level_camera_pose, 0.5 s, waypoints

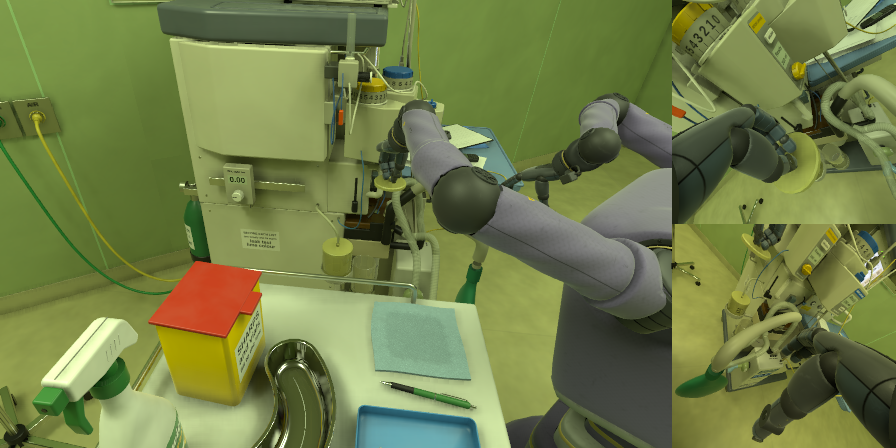R 457 474 814, 0 100 0, -62 0 78, 83, tips 17 -11 104, 26 92 107, 7 92 107. L 147 434 867, 0 100 1, 36 1 -93, 2, tips 17 -32 105, 26 -50 107, 7 -50 107. Camera 1459, 2 55 83, 100 -3 0
R614618453500600500438500578083t500500500i500500500m500500500 L537609467500600501536501407002t500500500i500500500m500500500

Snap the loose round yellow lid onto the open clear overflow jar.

R614625453500600500438500578083 L537609467500600501537501407000t498497499i500503499m500501500
